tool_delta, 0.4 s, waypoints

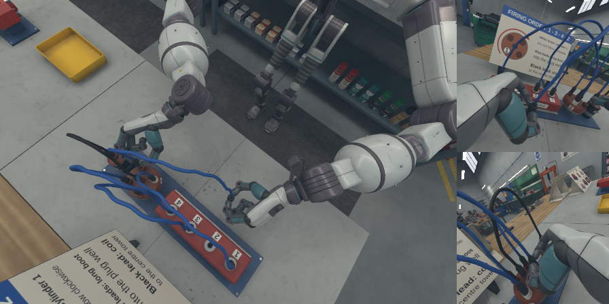R -217 580 165, -19 58 -79, -97 2 25, 3, tips 24 41 133, 27 72 135, 9 56 78. L 51 609 73, -71 62 33, 42 0 91, 6, tips 25 -39 133, 27 -75 135, 9 -56 78. Base. Camera 719, 8 94 33, 100 -8 0

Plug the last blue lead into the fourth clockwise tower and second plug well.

R493500512499499499497t501505498i502495497m500501499 L500501500500500500494t501496499i501505497m500500500 B500501500
